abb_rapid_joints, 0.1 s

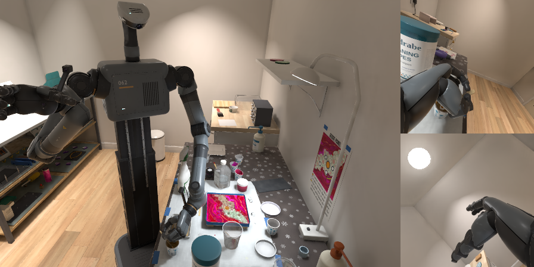R joints 8 37 -2 135 -25 -55 130, 562 -312 737, 95 32 7, 29 -92 26, 96, tips 17 -13 122, 29 106 123, 6 107 125, -18 107 121. L joints 8 20 -39 74 104 -27 -22, 447 -37 100, -20 -85 -48, -97 23 0, 0, tips 17 -33 108, 24 -53 110, 6 -44 68, -13 -41 61. Torso joints 876. Base. Camera 1122 -243 881, -80 44 -42, 47 88 2
T_ROB_R: MoveAbsJ [7.7,36.9,-1.7,134.7,-25.4,-55.3,130.4], vmax, fine, tool0;
T_ROB_R: g_MoveTo 96.0;
T_ROB_R: Set_thumb [16.8,-12.7,121.9];
T_ROB_R: Set_index [29.1,106.0,123.5];
T_ROB_R: Set_middle [5.6,107.0,124.6];
T_ROB_R: Set_ring [-18.0,106.8,121.1];
T_ROB_L: MoveAbsJ [8.2,19.5,-39.3,73.5,104.1,-27.1,-21.6], vmax, fine, tool0;
T_ROB_L: g_MoveTo 0.0;
T_ROB_L: Set_thumb [17.2,-33.2,108.3];
T_ROB_L: Set_index [24.4,-52.9,109.6];
T_ROB_L: Set_middle [5.6,-43.7,68.2];
T_ROB_L: Set_ring [-13.3,-41.4,60.7];
Set_torso [875.9];
Set_base [0.0,0.0,0.0];

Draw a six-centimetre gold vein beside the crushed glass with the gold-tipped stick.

T_ROB_R: MoveAbsJ [7.7,36.9,-1.7,134.7,-25.4,-55.2,130.4], vmax, fine, tool0;
T_ROB_L: MoveAbsJ [8.6,17.3,-37.2,69.2,105.5,-29.2,-25.9], vmax, fine, tool0;
T_ROB_L: Set_thumb [18.1,-36.4,106.3];
T_ROB_L: Set_index [24.5,-49.2,107.5];
T_ROB_L: Set_middle [5.6,-43.7,68.1];
T_ROB_L: Set_ring [-13.2,-41.5,60.6];
